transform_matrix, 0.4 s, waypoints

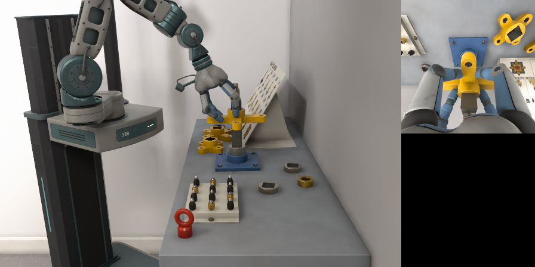R 412 194 168, 32 21 -92, 16 95 27, 56, tips 0 -27 156, 30 0 157, 0 48 157, -44 0 157. Base. Camera 1111 -841 482, -59 76 -29, 80 60 -4
matrix: -0.933 0.163 0.322 0.412 0.238 0.948 0.211 0.194 -0.271 0.274 -0.923 0.168; gripper: 0.056; thumb: 0.000 -0.027 0.156; index: 0.030 0.000 0.157; middle: 0.000 0.048 0.157; ring: -0.044 0.000 0.157
base: 0.000 0.000 0.000

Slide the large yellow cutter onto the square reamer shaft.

matrix: -0.935 0.153 0.319 0.411 0.227 0.951 0.208 0.194 -0.271 0.267 -0.925 0.106; gripper: 0.041; thumb: 0.000 0.006 0.135; index: -0.021 0.000 0.118; middle: 0.000 -0.009 0.126; ring: 0.010 0.000 0.126
